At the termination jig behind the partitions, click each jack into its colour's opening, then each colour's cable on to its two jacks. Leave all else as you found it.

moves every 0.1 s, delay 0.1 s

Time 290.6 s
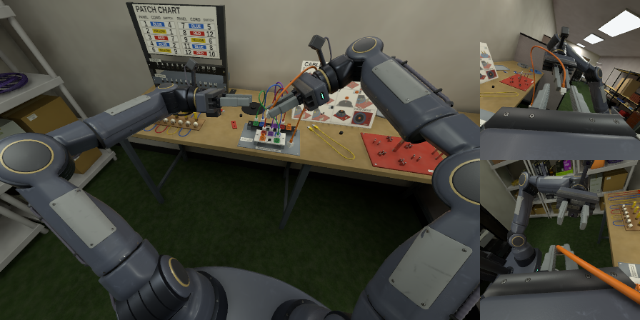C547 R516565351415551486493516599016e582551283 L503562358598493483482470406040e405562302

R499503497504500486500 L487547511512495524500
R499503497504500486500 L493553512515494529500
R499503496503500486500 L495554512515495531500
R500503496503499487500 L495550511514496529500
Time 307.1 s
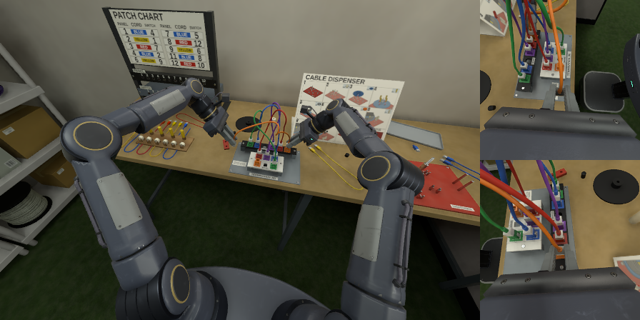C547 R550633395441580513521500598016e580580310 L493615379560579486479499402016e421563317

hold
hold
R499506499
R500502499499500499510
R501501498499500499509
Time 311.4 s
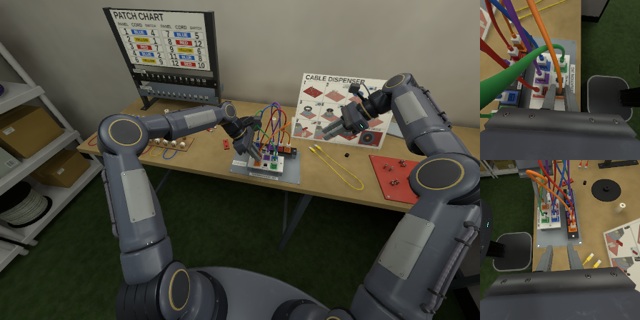C547 R574605378439578513521500598028e592565294 L518633374558580487478500402016e432567326

hold
hold
L500508499
L499502499500500502510
L499501499500500501509
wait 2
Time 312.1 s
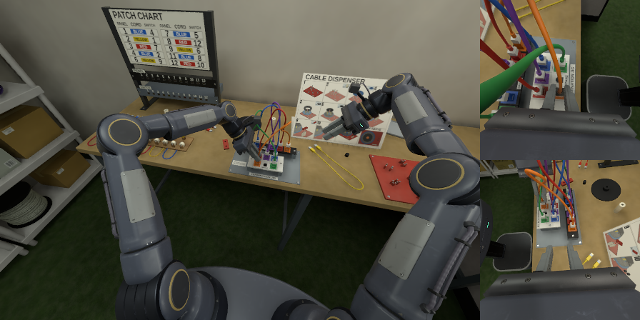C547 R574605377439578513521500598028e591565294 L517632373558581487478500402016e431567325

R500499498
hold
R500499498500500500532
L496496500
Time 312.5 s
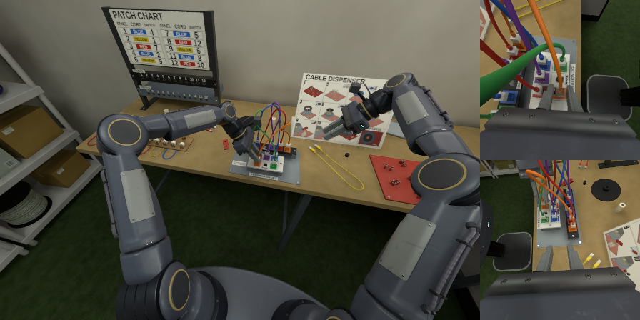C547 R574604377439578513521500598028e591565293 L517633373557581487478500402025e431566325

L491493501
L482487503
L473482505
L464478507500500499500
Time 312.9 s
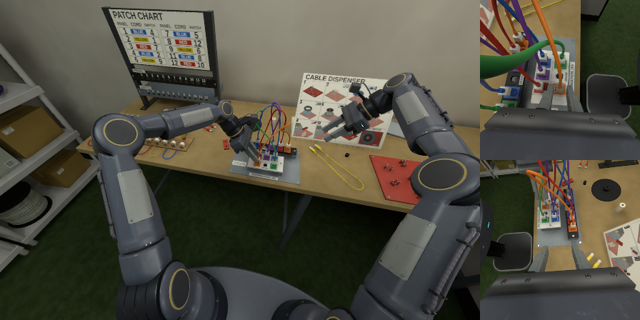C547 R574604377439578513521500598053e591565293 L513630374557581487479500402025e429565323

L456476509499500498500
L452476510499500498500
L451476510500500498535
L451476510
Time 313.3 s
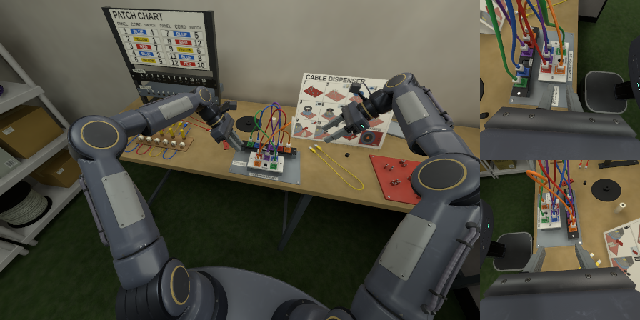C547 R574604377439578513521500598060e592565293 L495620378559580487479500402025e422563318

L450477511
L450478510
L450478510
L459481508
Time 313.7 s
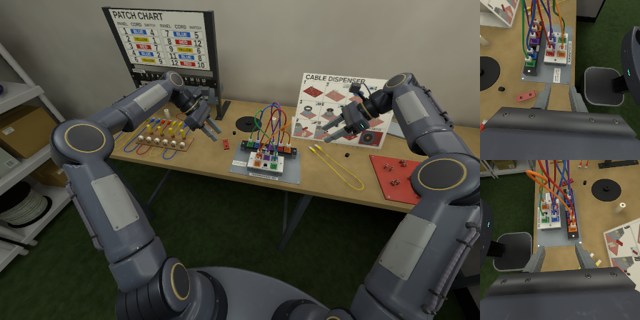C547 R574604377439578513521500598060e592565293 L474610383560579487479500402043e417563315

L469486506
R500500499 L482491503
L493496501
hold
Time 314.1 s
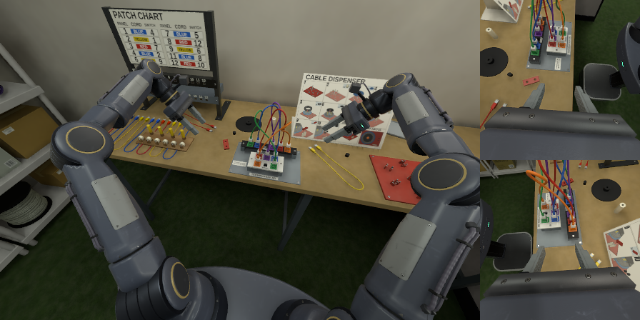C547 R574605377439578513521500598060e592565293 L460604386560579487479500402060e416565315

hold
hold
L500499499
hold
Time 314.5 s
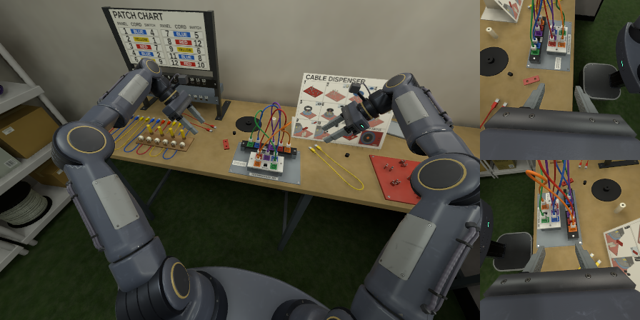C547 R574605377439578513521500598060e592565293 L460604386560579487479500402060e416566316

hold
hold
hold
hold
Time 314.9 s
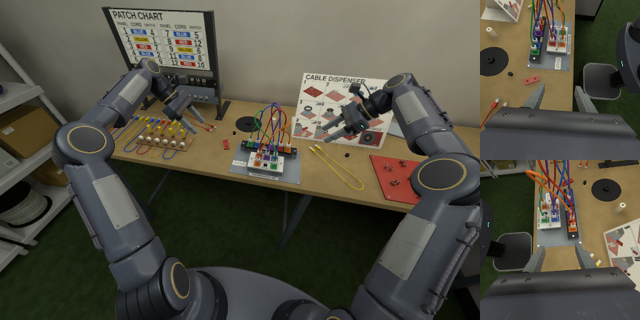C547 R574605377439578513521500598060e592565293 L460604386560579487479500402060e416566316

done
